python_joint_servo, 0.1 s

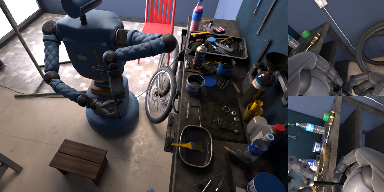R joints 67 -7 -75 68 -69 15 -123, 502 311 85, -42 88 22, 77 47 -43, 0, tips 17 36 108, 24 52 109, 6 45 63, -14 43 56. L joints 141 61 -116 131 72 -90 100, 503 304 142, 0 0 -100, -84 -54 0, 8, tips 16 -35 122, 25 -61 124, 6 -59 124, -14 -42 56. Torso joints 214. Camera 1057 563 876, -63 -13 -76, -20 98 0
right.servo_j([1.174, -0.129, -1.302, 1.181, -1.211, 0.267, -2.138])
right.gripper.move(0.000)
right.move_thumb(0.017, 0.036, 0.108)
right.move_index(0.024, 0.052, 0.109)
right.move_middle(0.006, 0.045, 0.063)
right.move_ring(-0.014, 0.043, 0.056)
left.servo_j([2.454, 1.058, -2.028, 2.285, 1.255, -1.572, 1.740])
left.gripper.move(0.008)
left.move_thumb(0.016, -0.035, 0.122)
left.move_index(0.025, -0.061, 0.124)
left.move_middle(0.006, -0.059, 0.124)
left.move_ring(-0.014, -0.042, 0.056)
torso.move(0.214)

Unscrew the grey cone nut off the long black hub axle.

right.servo_j([1.184, -0.126, -1.311, 1.188, -1.214, 0.259, -2.124])
right.move_thumb(0.023, 0.051, 0.102)
right.move_index(0.023, 0.033, 0.091)
right.move_ring(-0.013, 0.043, 0.056)
left.servo_j([2.434, 0.877, -2.034, 2.171, 1.411, -1.785, 2.198])
left.gripper.move(0.000)
left.move_thumb(0.018, -0.047, 0.119)
left.move_index(0.025, -0.055, 0.122)
left.move_middle(0.006, -0.054, 0.122)
left.move_ring(-0.013, -0.042, 0.057)
torso.move(0.212)
